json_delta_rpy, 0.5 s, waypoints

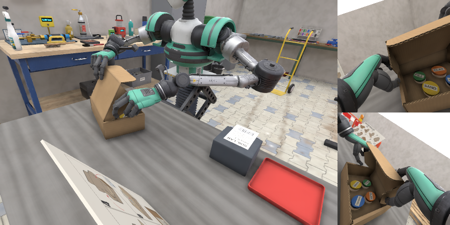R 547 -2 151, 41 31 -86, 69 52 51, 60, tips 16 9 125, 24 85 125, 6 84 125, -10 40 66, -21 39 60. L 585 204 89, 34 -39 -86, -90 12 -41, 36, tips 18 -28 122, 23 -79 125, 7 -79 125, -10 -41 65, -21 -39 59. Base. Camera 871 670 409, -64 -59 -49, -70 71 7

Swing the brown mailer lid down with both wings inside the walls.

{"right": {"position": {"x": 0.5, "y": 1.3, "z": -1.1}, "rotation": {"roll": -0.6, "pitch": 0.4, "yaw": -0.4}, "grip": 0.62, "thumb": {"thumb_x": 0.8, "thumb_y": 1.6, "thumb_z": 0.0}, "index": {"index_x": 0.3, "index_y": -0.5, "index_z": 0.1}, "middle": {"middle_x": -0.4, "middle_y": 0.4, "middle_z": -0.1}, "ring": {"ring_x": 0.0, "ring_y": -0.1, "ring_z": 0.0}, "little": {"little_x": 0.3, "little_y": 0.0, "little_z": 0.1}}, "left": {"position": {"x": 2.4, "y": -1.2, "z": -11.3}, "rotation": {"roll": 0.4, "pitch": 0.3, "yaw": -6.5}, "grip": 0.51, "thumb": {"thumb_x": -2.9, "thumb_y": 14.2, "thumb_z": 2.2}, "index": {"index_x": 0.4, "index_y": -0.1, "index_z": 0.1}, "middle": {"middle_x": -0.1, "middle_y": 1.4, "middle_z": 0.2}, "ring": {"ring_x": 0.9, "ring_y": -0.1, "ring_z": -0.8}, "little": {"little_x": 0.8, "little_y": 0.0, "little_z": -0.8}}, "base": {"forward": 0.0, "left": 0.3, "turn_left": 0.0}}
